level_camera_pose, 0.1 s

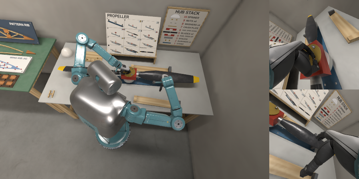R 268 906 549, 0 100 0, 31 0 95, 96, tips 15 -22 118, 21 115 118, 4 117 120. L -44 1030 725, -1 100 1, -97 -1 -23, 1, tips 17 -34 106, 19 -57 107, 6 -44 64. Base. Camera 1199, 4 88 47, 100 -4 0
R567726387500600500531500595096t500500500i500500500m500500500 L489757431499600501403499477001t500500500i500500500m500500500 B500500500

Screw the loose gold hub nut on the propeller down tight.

R567727387 L489758431499600500400499503000t502492496i501508496m500499499
